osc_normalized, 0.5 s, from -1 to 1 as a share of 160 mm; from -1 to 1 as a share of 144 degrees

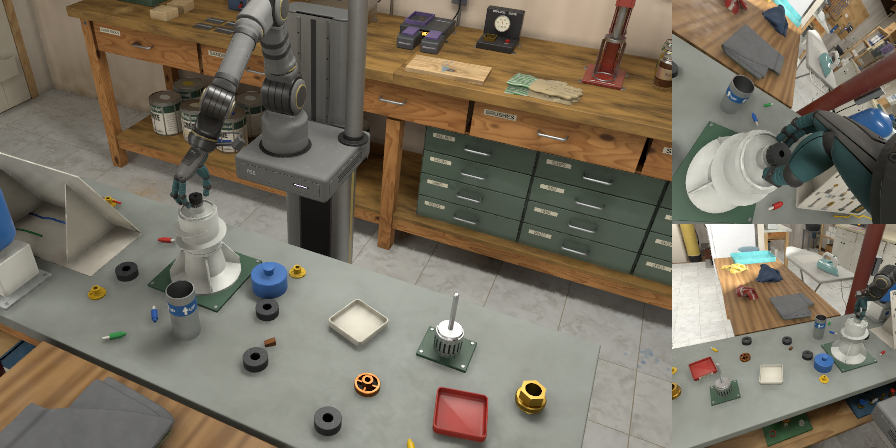R 501 25 230, -9 4 -100, 92 -37 -10, 38, tips 12 14 104, 20 65 105, 5 65 105. Base. Camera 1407 796 1014, -73 -34 -60, -44 90 2

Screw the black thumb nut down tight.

[0.001, 0.001, -0.002, 0.000, -0.001, 0.323, 0.05, 0.000, 0.000, 0.000, 0.000, 0.000, 0.000, 0.000, 0.000, 0.000, 0.000, 0.000, 0.000]
